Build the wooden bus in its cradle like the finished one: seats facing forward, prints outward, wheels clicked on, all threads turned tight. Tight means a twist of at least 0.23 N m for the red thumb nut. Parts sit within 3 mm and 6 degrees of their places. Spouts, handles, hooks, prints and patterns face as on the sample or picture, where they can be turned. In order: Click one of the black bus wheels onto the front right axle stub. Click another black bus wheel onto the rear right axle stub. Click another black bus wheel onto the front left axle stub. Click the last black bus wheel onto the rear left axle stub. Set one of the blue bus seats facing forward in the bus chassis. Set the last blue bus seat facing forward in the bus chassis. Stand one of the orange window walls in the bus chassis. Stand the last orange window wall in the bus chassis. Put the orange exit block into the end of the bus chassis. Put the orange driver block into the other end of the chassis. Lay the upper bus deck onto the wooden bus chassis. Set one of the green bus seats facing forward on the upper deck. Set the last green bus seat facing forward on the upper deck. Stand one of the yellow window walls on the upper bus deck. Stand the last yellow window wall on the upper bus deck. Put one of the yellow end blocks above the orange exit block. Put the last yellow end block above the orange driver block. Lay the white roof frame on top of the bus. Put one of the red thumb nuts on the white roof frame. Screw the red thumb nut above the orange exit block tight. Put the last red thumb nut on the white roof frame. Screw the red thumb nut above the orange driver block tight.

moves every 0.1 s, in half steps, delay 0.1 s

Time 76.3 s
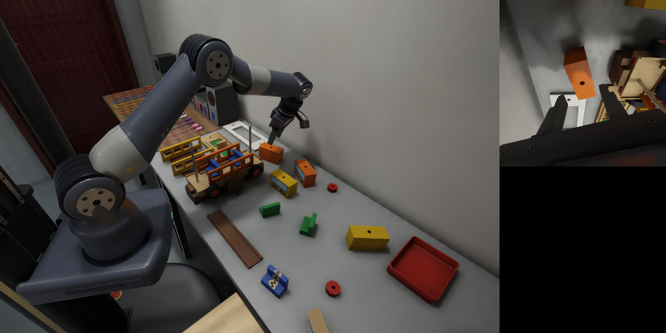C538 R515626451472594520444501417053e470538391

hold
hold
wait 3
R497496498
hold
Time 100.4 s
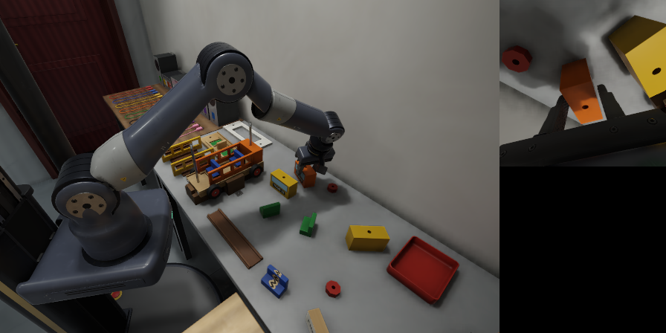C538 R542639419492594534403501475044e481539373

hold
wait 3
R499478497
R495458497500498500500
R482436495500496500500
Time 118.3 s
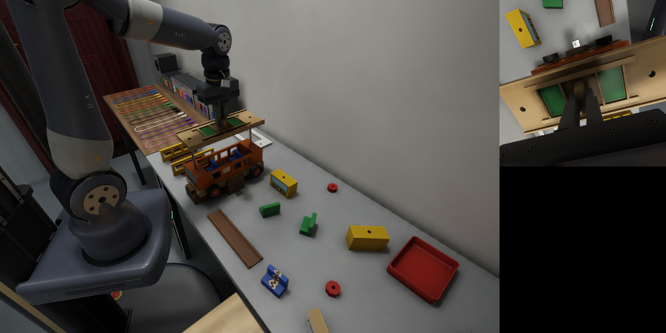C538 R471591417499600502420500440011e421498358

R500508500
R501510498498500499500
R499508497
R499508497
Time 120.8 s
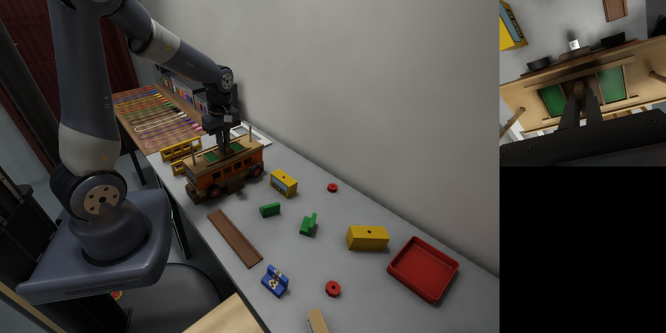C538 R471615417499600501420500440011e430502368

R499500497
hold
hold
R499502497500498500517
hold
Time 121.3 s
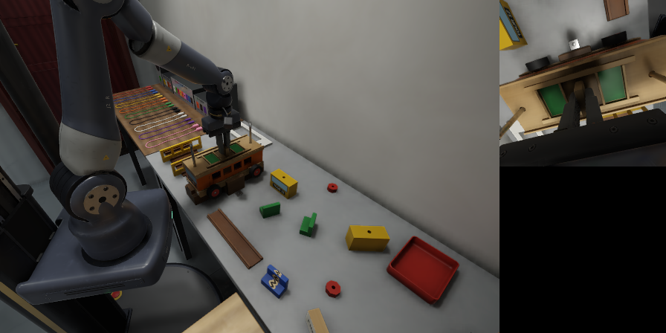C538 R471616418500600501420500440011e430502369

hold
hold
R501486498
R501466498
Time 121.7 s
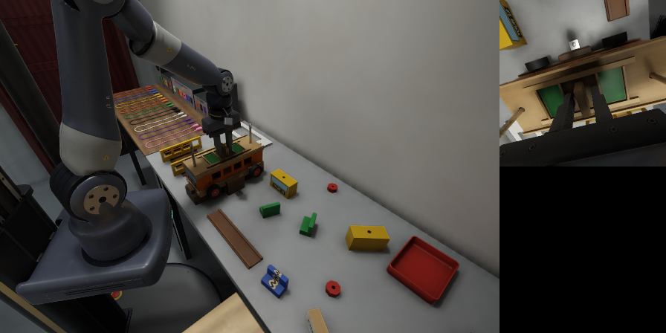C538 R471615418500600501420500440028e430502369

R504454493500504500500
R514454485500510500500
R535466468500520500500
R563482448500528500500
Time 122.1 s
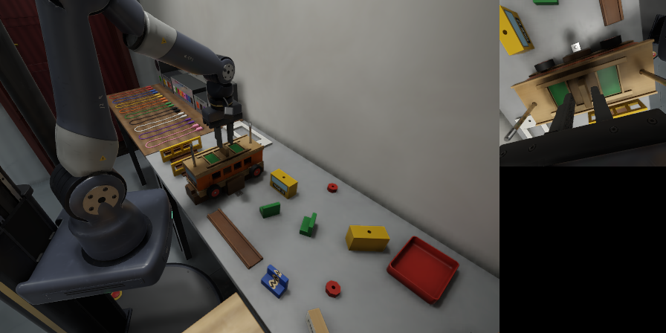C538 R473607416500600501417500444028e427500365

R580498433500534500500
R586510427500538500500
R585518429500538500500
R585522429498536499500
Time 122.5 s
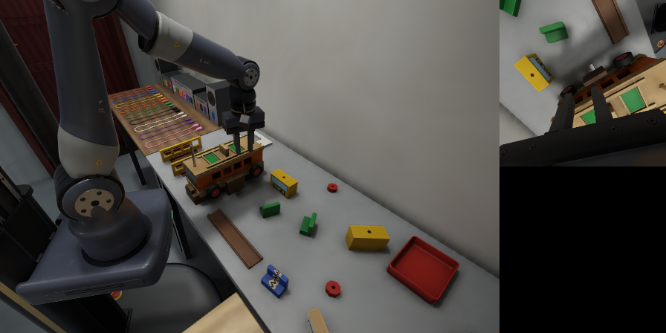C538 R491607402499600501406500467028e433501362

R585526429498536499500
R585528429499538497500
R584532430499538497500
R581534431500536500500
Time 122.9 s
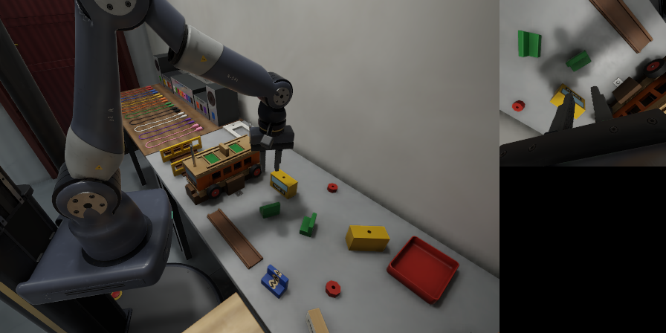C538 R509613387500600501400500495028e445505360

R581538431500536500500
R580540433499536497500
R574544438499534497500
R568548444498534499500
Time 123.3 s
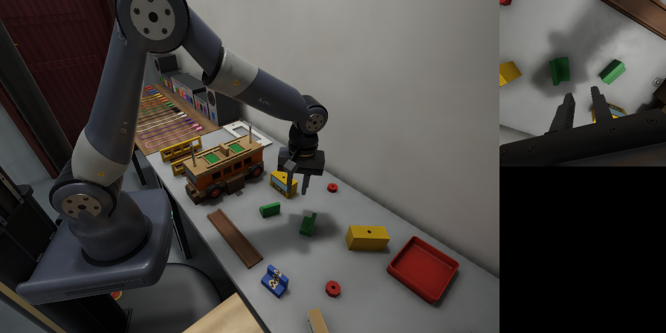C538 R527621372500600501402500522028e459512357

R553546456498530499500
R532540473501520498500
R514528485501512498500
R503512495
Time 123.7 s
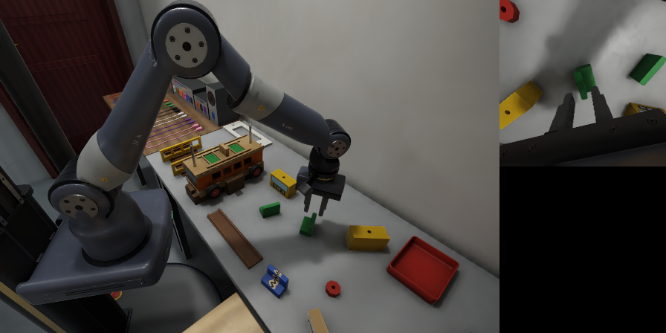C538 R537631364500600502408500540028e470521353

hold
hold
hold
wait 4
R498510499
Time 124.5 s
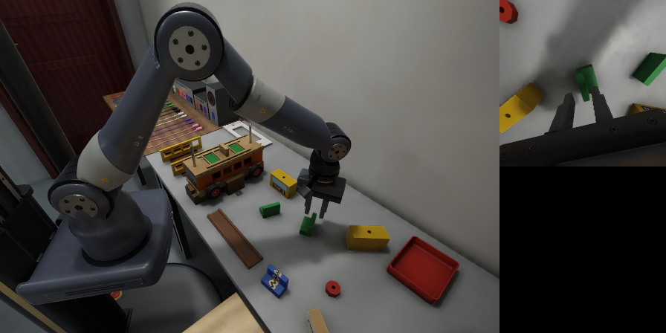C538 R537632364501600501409500541028e471521353

R498524499
R498536499
R498540499
R498536499
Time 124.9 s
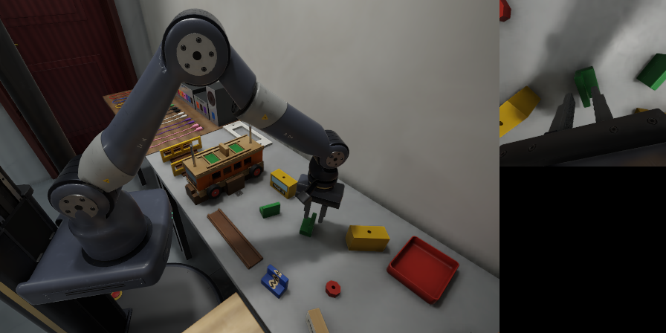C538 R537638364501600501409500541028e474524354

R498526499
R498514499
hold
hold
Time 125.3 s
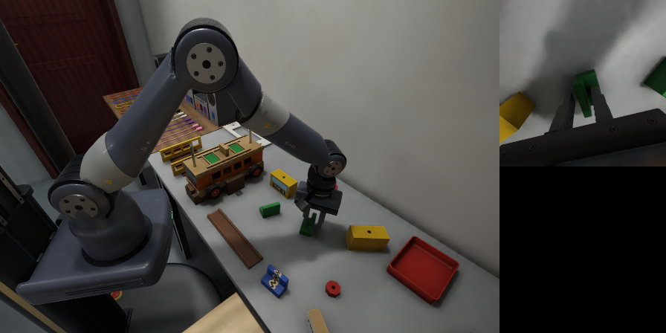C538 R537643364501600501409500541028e476527354

R498498499500500500472
hold
hold
hold
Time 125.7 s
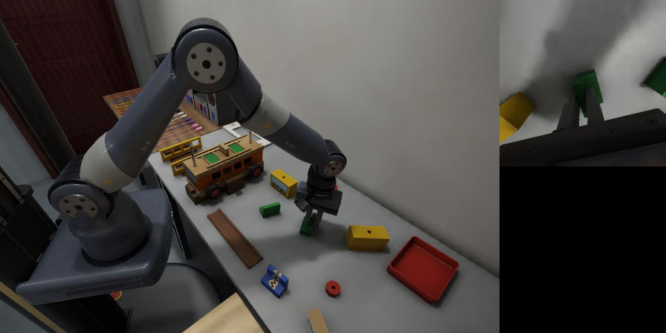C538 R537643364501600501409500541011e476527354

hold
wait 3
R497480501
R493460503500496500500
R480440520500484500500
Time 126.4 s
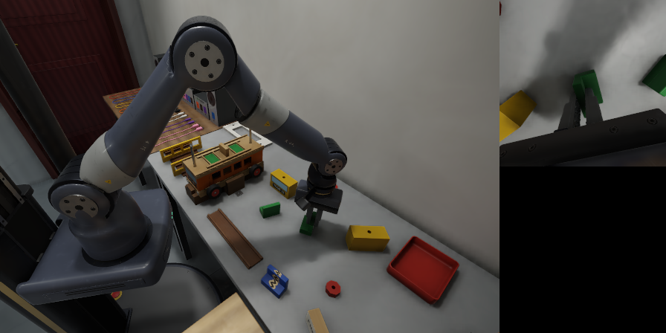C538 R537640364501600501409500541011e476526354

R465432539500474500500
R450430555500470500500
R442434563500468500500
R438438569500466500500
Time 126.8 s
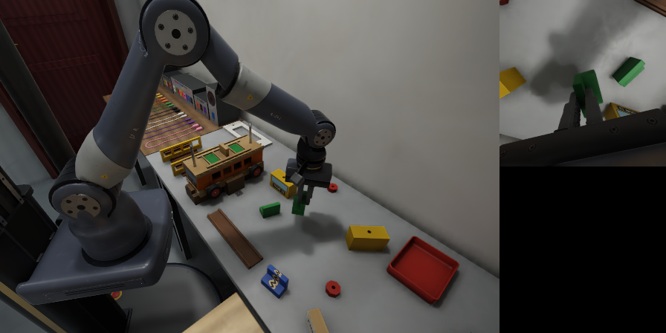C538 R527625375501600501402501519011e462515358

R437442571500464500500
R436446573501464503500
R435448574501466503500
R435452574500466500500
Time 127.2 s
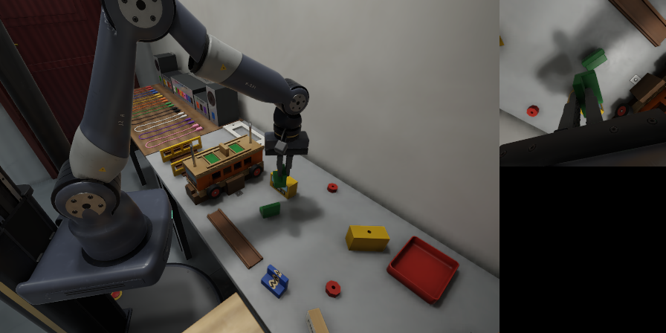C538 R515614389500600501400500496011e452509361

R433456573500466500500
R431458577502466501500
R431464577502466501500
R432470580502466501500
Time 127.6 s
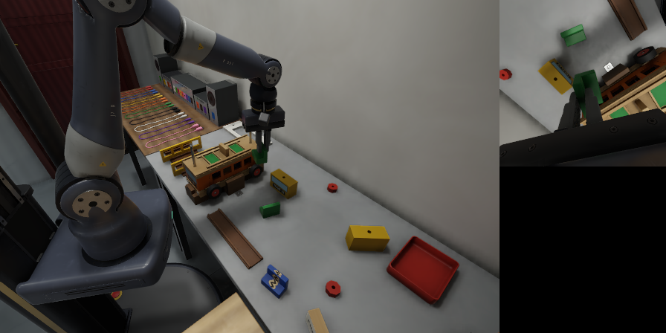C538 R500605406501600501404501470011e441504365

R432478580502466501500
R435496574502468501500
R442512563500472500500
R464526541500480500500
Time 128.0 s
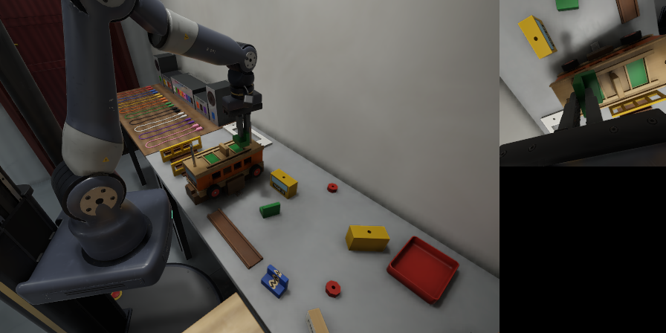C538 R486602423500600501415501448011e434503369

R484532518502486501500
R495522504502492501500
hold
R499500497
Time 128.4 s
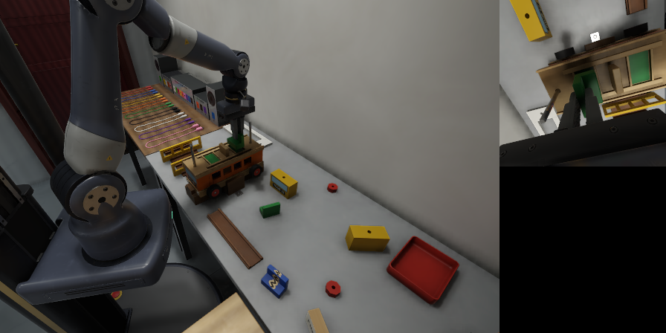C538 R482608427500600501420501440011e435505373

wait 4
R501498496
hold
hold
hold
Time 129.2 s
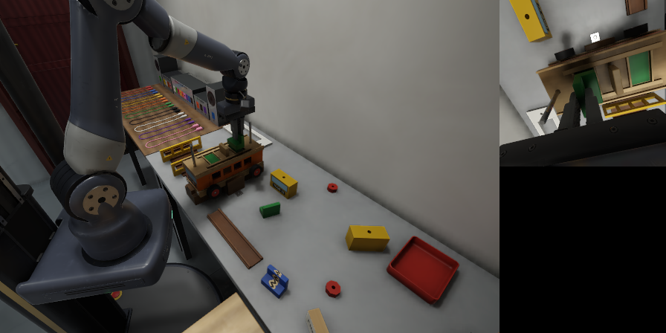C538 R482608427500600501420501440011e435505373

R501504498
R501508498
R499510497
R499510497
R499510497
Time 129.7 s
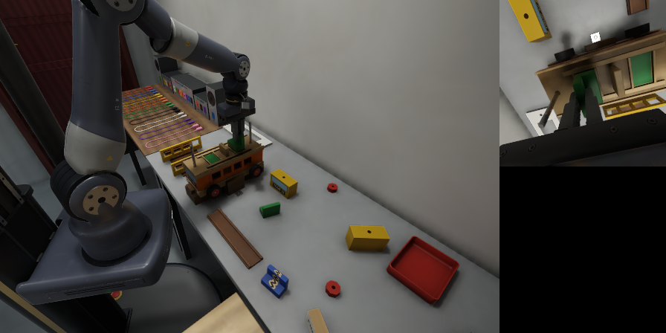C538 R483609426500600501420501440011e436505373

R499510497
hold
hold
R498500499500500500517
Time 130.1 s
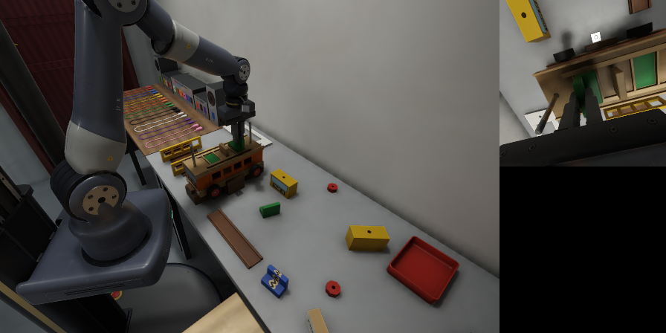C538 R483611426500600501420501440011e436506374

hold
hold
R499500497
R499496497
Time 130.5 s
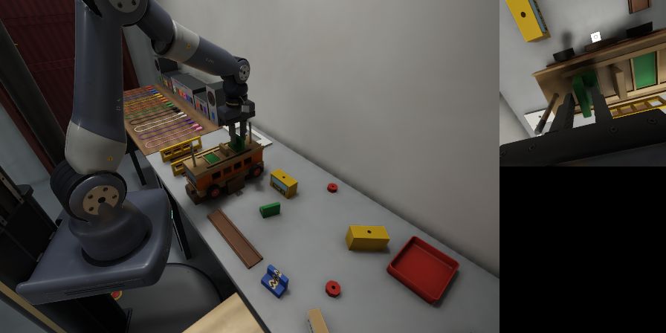C538 R482611427500600501420501440028e436506374

R499480497
R501462496
R506456487500502500500
R512462474500506500500
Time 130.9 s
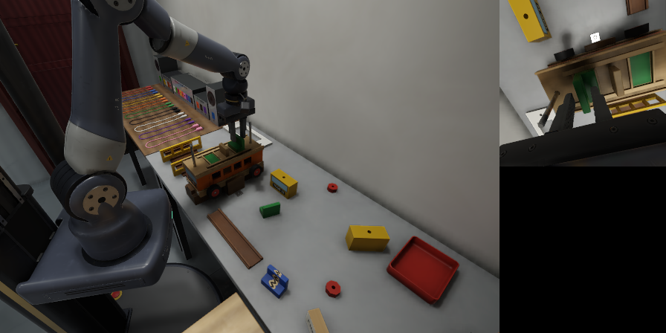C538 R482608426500600501420501440028e435505373

R527484448500510500500
R539506422500512500540
R547524409500514500540
R546536411500516500540
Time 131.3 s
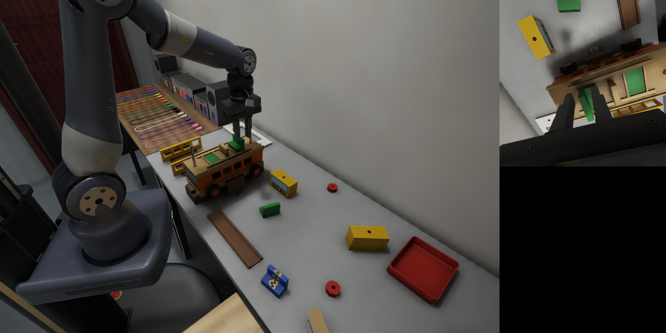C538 R488604416500600501416501446028e434503367

R544544414500516500535
R544550414498514499500
R543554416498514499500
R540558424498514499500
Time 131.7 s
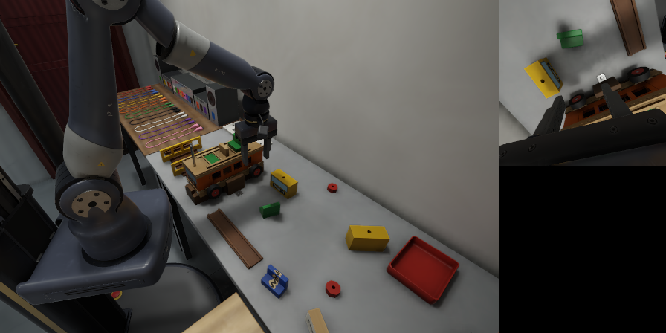C538 R498613397500600501410501456064e441504363

R535560432500514500500
R528562442500512500500
R518552462498510499500
R510540478498508499500
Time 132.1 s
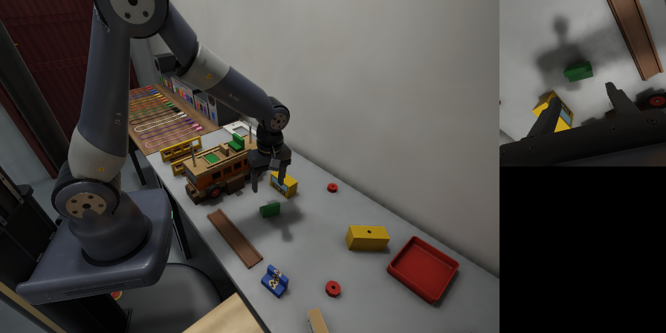C538 R506627383500600501406500465072e452508361

R504520491
R499506497
hold
hold
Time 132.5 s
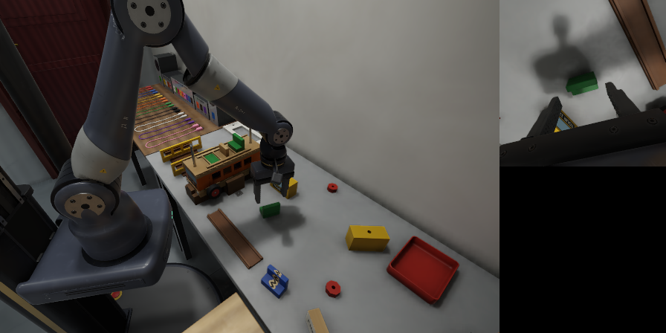C538 R508632380500600501405500469072e456511361

hold
hold
hold
R499498502
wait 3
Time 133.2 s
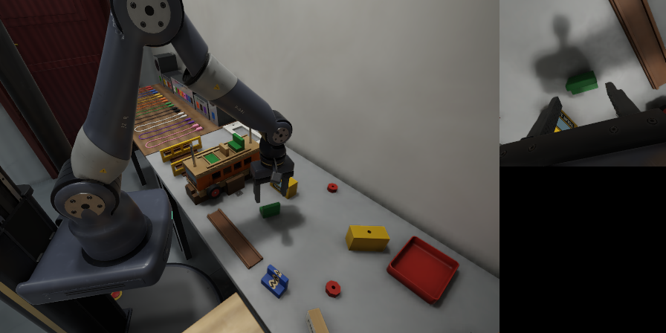C538 R508632380500600500405500469072e455511361

R499516497
R499534497
R499550497
R499558497
R500552500
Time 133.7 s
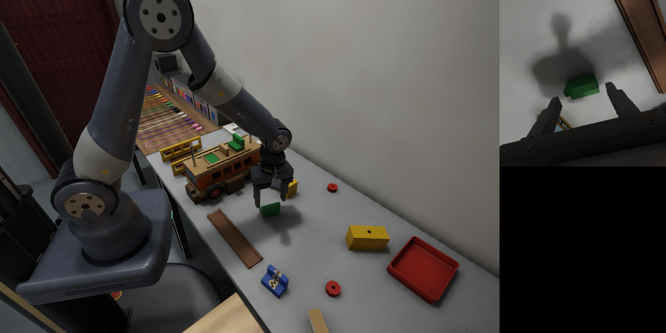C538 R508639380500600500405500469072e460514362

R498536499
R498518499
hold
hold
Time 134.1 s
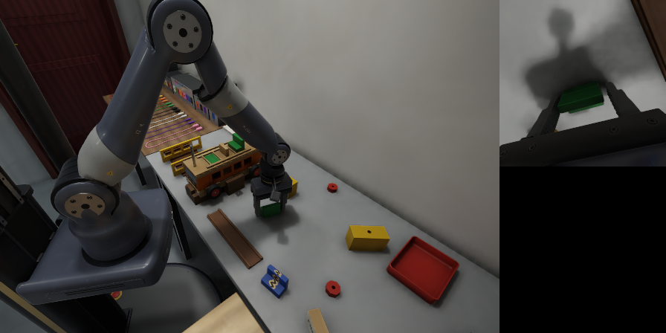C538 R508647380500600500405500469072e465518364

R498498499501500498473
hold
hold
hold
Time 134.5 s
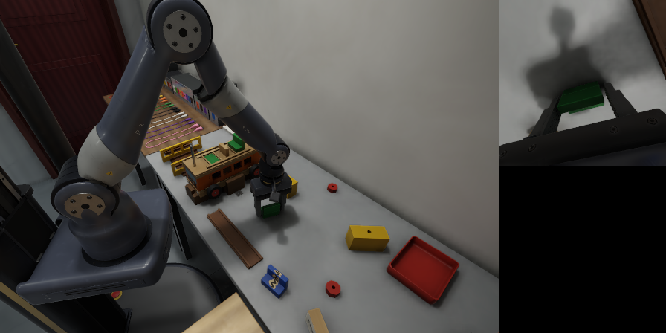C538 R508647380501600501405501469063e465518364

hold
hold
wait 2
R500482500500498500500
R498466499500494500500
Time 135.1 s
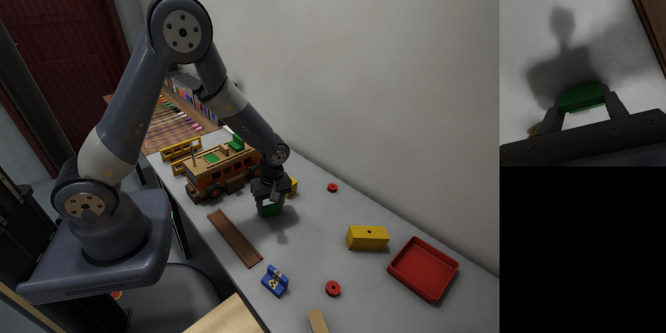C538 R508647380501600501405501469055e465518364

R497454501500484500500
R494452501500474500500
R492448505500466500500
R487448506500464500500
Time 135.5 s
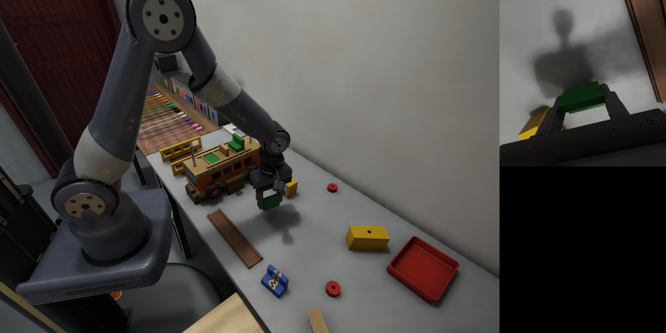C538 R507637380501600501411501455055e459513362

R483448508500464500500
R481448511499464502500
R479450515499464502500
R476452515500464500500
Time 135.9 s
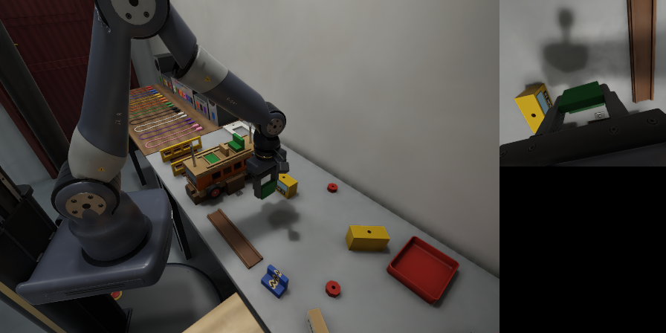C538 R503625383500600500429500430055e448507360

R470456516500464500500
R469458518502464501500
R468460520502464501500
R467462521500464500500
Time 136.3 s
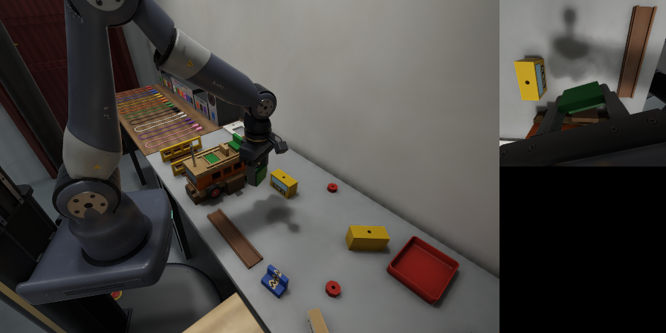C538 R497617387500600501448501415055e441503359

R463464524500464500500
R463468524500464500500
R460470524500464500500
R459472526500464500500
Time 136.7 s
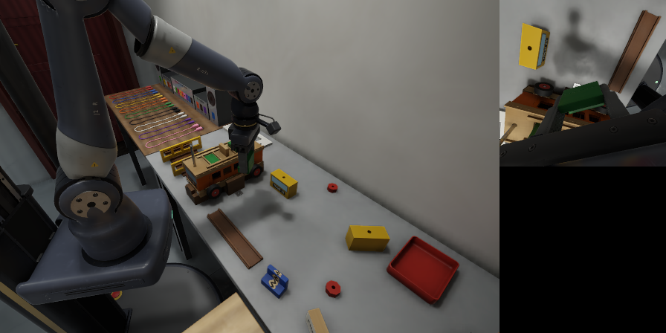C538 R488609393501600501476501403055e431500358

R458474528501464503500
R458478528501464503500
R456482527500464500500
R455484528500464500500
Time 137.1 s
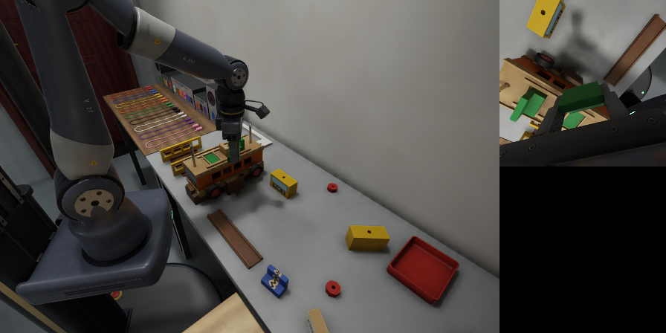C538 R480605398500600501500501400055e426499357

R455488528500464500500
R454494530502464501500
R454502530502464501500
R455510528500464500500
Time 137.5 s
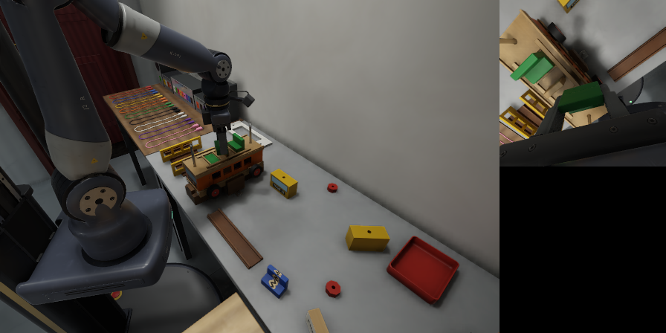C538 R470603405500600501527501404055e421498356

R460522524500464500500
R467532521502464501500
R480538513502468501500
R490536505500474500500
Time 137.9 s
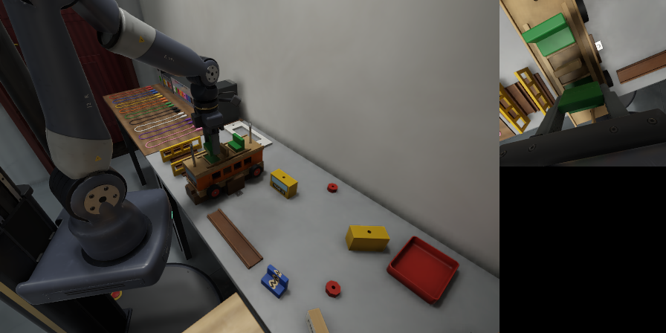C538 R463608410500600501552501415055e420498358

R494522501500484500500
hold
R501498498
hold
hold
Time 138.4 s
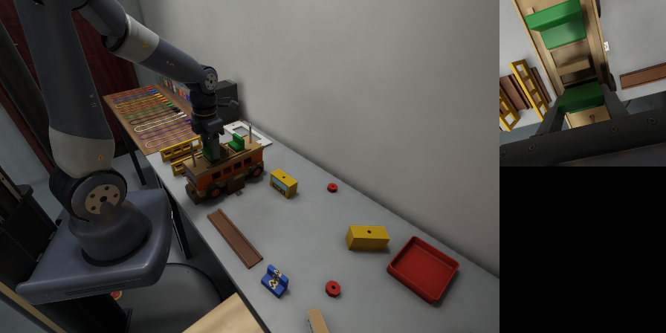C538 R462612411500600501560501420055e422499361

hold
hold
R502500497
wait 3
R498506499
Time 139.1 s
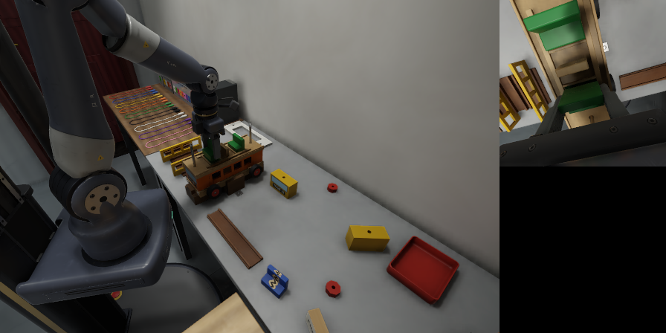C538 R462612411500600501560501420055e422499361

R500512500
R500516500
R500516500
R499510497
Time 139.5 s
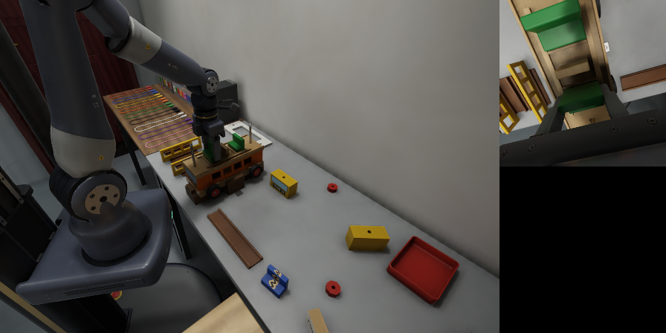C538 R462615411500600501560500420055e424499362

R499502497
hold
hold
R499500497500500500517
hold
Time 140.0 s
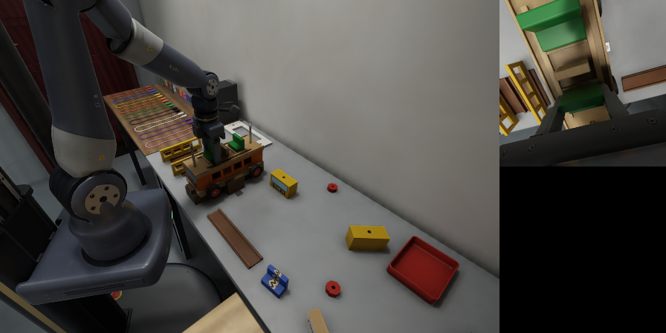C538 R462616411500600501560501420055e424499363

hold
hold
hold
hold
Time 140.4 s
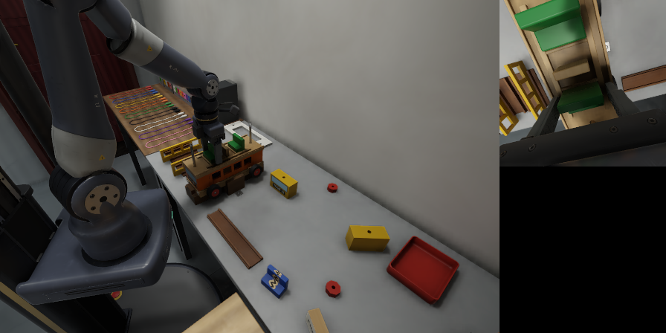C538 R462616411500600501560501420072e424499363

R501490498
R501470498
R498450499
R496436502
R485436512
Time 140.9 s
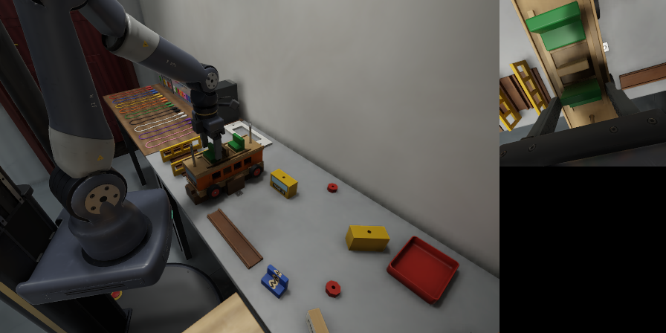C538 R462610411500600501560501420072e421498360

R468446527
R447466544500500500460
R433490559500500500460
R427514565500500500460
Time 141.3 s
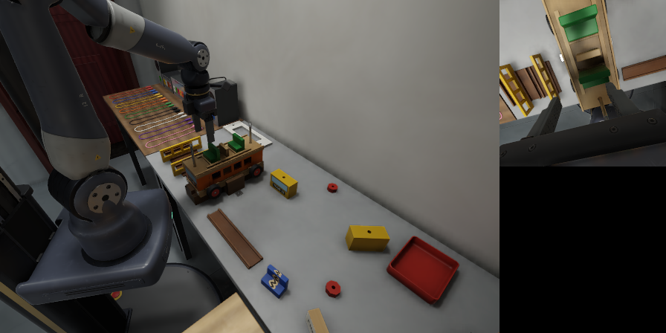C538 R455599417500600501560501420072e416497356

R431536562501500503460
R441556554502500501468
R450574544502500501500
R460584532
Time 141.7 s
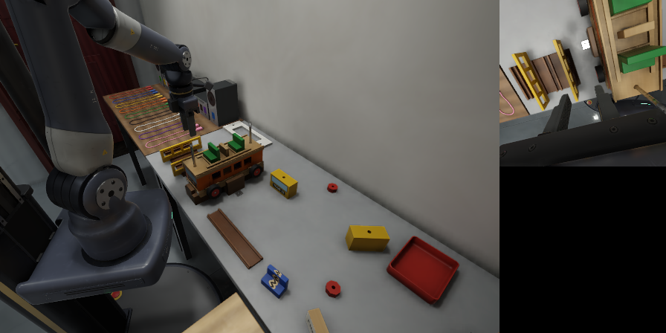C538 R439608431500600501560500420031e417500369

R475584520
R486576510
R495558504
R498534499
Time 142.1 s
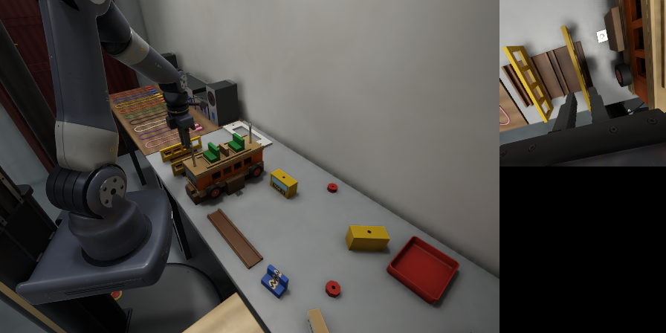C538 R434623435499600501560501420021e419504379

R501514498
R501502498
hold
hold
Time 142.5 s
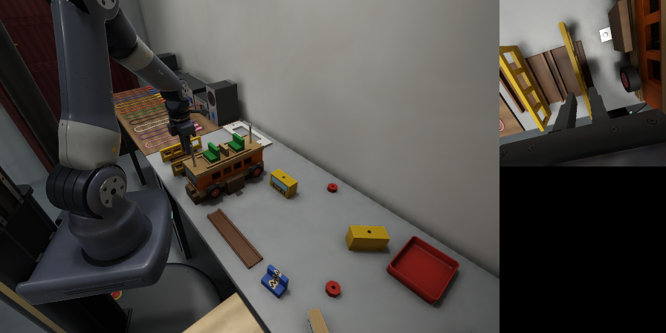C538 R434628436499600501560501420021e420505383

R501510498
R501524498
R498534499
R498540499
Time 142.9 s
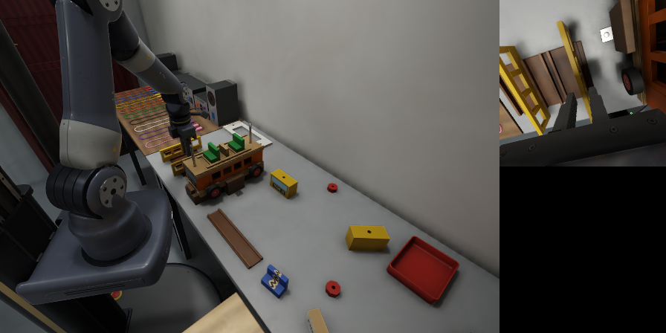C538 R435632436499600501560501420021e421506385

R501536498
R501526498
R499514497
hold
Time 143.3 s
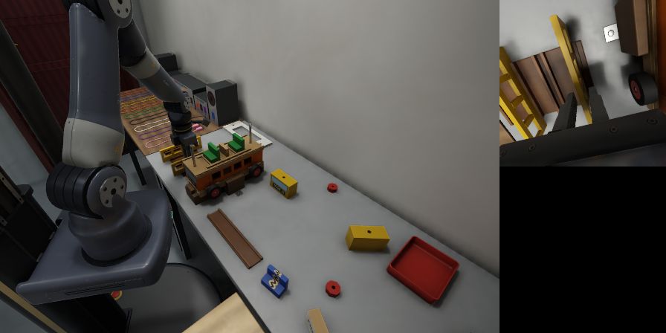C538 R434638436499600501560501420021e422510390

hold
R501498498500498500478
hold
hold
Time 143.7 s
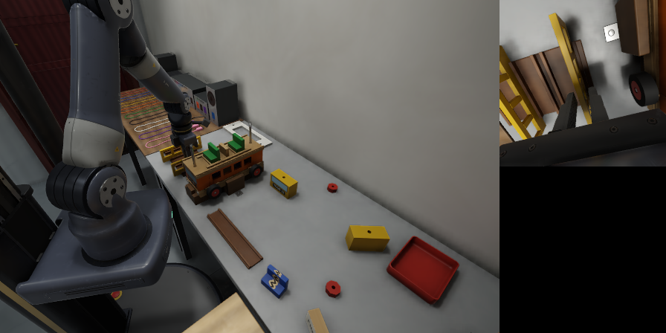C538 R434639436499600501560501420016e422510391

hold
hold
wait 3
R500478500
R504456498
